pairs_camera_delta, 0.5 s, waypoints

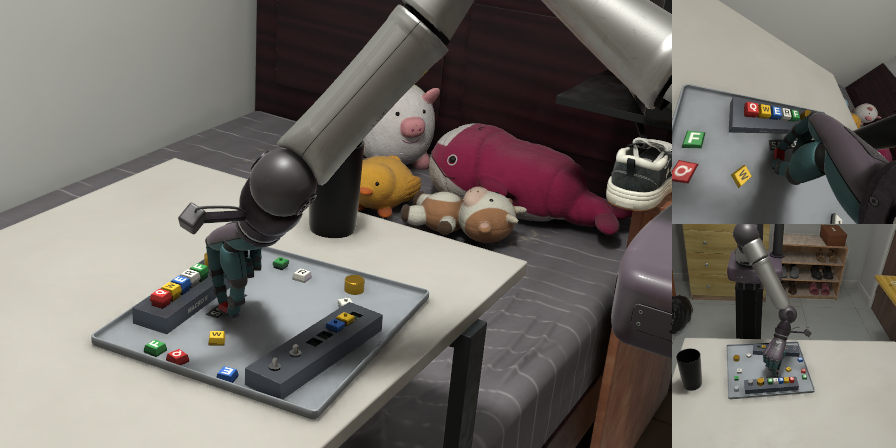R -140 101 1337, -5 91 41, -50 -38 78, 7, tips 15 31 124, 15 62 126, 7 44 72, -10 40 64, -21 39 58. Base. Camera 675, 5 -91 -41

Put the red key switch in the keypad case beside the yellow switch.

position x=+105 y=-23 z=-24 rotation rx=+0.1 ry=-7.3 rz=-3.4 grip=-7 thumb thumb_x=+0 thumb_y=+3 thumb_z=-1 index index_x=+0 index_y=-3 index_z=-1 middle middle_x=+0 middle_y=+0 middle_z=-1 ring ring_x=+0 ring_y=+0 ring_z=-1 little little_x=+0 little_y=+0 little_z=-1 | base forward=-1 left=+0 turn_left=+0.0
